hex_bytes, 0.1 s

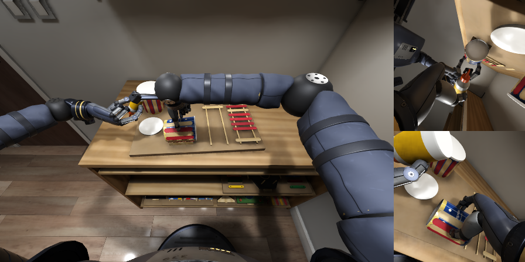R -72 410 393, 7 99 -9, -4 10 99, 59, tips 15 10 124, 24 83 126, 7 85 125, -10 41 61, -21 40 55. L -215 330 400, 76 -15 63, -63 -38 67, 29, tips 15 -23 125, 24 -67 125, 6 -69 126, -10 -43 55, -22 -42 50. Base. Head 1 50. Camera 522, 0 77 64, 100 0 0

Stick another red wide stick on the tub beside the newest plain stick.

7FD7FD7D98008008005F48017E6800800819800800819800800800800800800800800800800800800800D95800800800800800800800800800800800800800800800800800800800800
